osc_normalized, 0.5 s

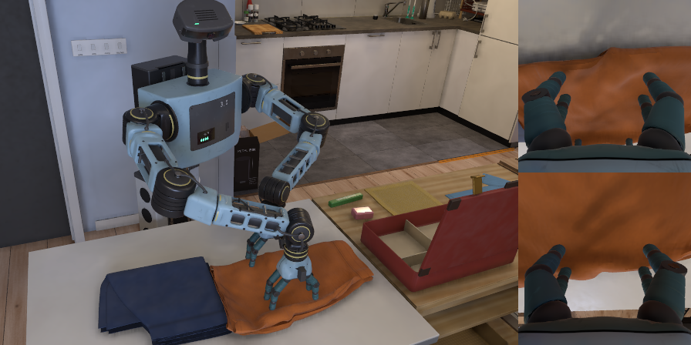R 554 -166 829, 0 0 -100, 52 85 0, 104, tips 19 -61 131, 19 60 131, -19 61 131, -19 -60 131. L 411 -73 830, 0 0 -100, 55 84 0, 104, tips 18 60 131, 19 -60 131, -19 -61 131, -19 61 131. Base. Camera 1030 -954 1677, -54 70 -47, 78 62 4

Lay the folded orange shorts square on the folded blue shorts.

[0.005, 0.000, -0.130, 0.000, 0.000, 0.000, -0.86, 0.000, 0.000, 0.000, 0.000, 0.000, 0.000, 0.000, 0.000, 0.000, 0.000, 0.000, 0.000, -0.003, 0.002, -0.127, 0.002, 0.007, 0.046, -0.85, 0.000, 0.000, 0.000, 0.000, 0.000, 0.000, 0.000, 0.000, 0.000, 0.000, 0.000, 0.000, 0.000, 0.000, 0.000]
